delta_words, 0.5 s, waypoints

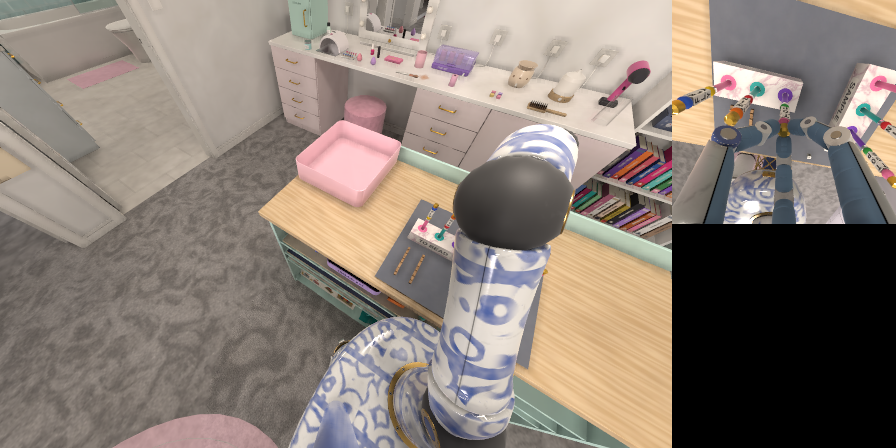R 402 523 358, -1 100 1, 62 2 -78, 10, tips 0 -14 146, 12 7 146, -11 6 146. Base. Camera 715, 0 83 56, 100 0 0

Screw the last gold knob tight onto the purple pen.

R left 2 down 1 away 1 cw 63 close 10t500503499i496497498m504498499 B500500500
